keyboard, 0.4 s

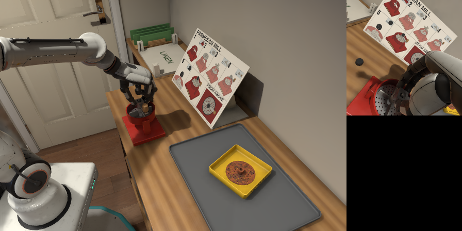R -159 630 820, 0 100 -2, 90 1 44, 23, tips 21 44 177, 34 88 178, 8 89 178, -14 61 79, -31 59 72. Camera 786, -3 66 75, 100 4 0

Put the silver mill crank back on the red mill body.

> f9 x15
